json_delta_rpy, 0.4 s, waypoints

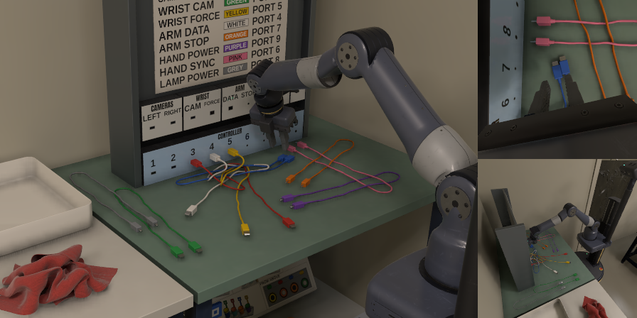R 703 -91 57, 13 -38 -91, -95 -32 0, 28. Base. Camera -599 1120 795, 71 -58 -40, -63 -78 2

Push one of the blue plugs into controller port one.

{"arm": {"position": {"x": 0.2, "y": -1.5, "z": -1.8}, "rotation": {"roll": 0.0, "pitch": 0.1, "yaw": -0.5}}}
